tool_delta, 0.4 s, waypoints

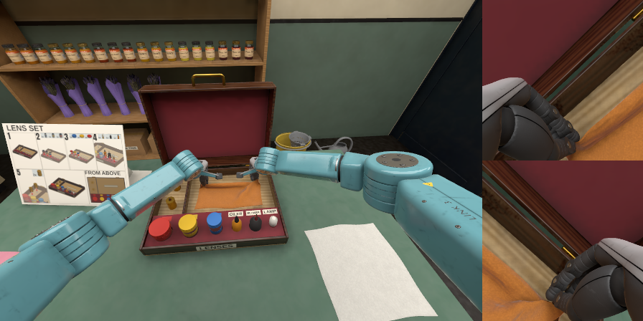R 55 550 500, -1 100 2, -8 -2 100, 0, tips 15 51 120, 24 50 123, 4 55 125. L -144 550 483, 0 100 2, 8 2 -100, 0, tips 12 -42 123, 22 -48 125, 4 -53 123. Base. Head -5 42. Camera 594, 0 67 74, 100 0 0

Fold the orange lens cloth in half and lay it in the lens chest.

R500508514501500500500t504516492i496487493m501491495 L500493515499500499500t506475488i497520489m501505498 E501500
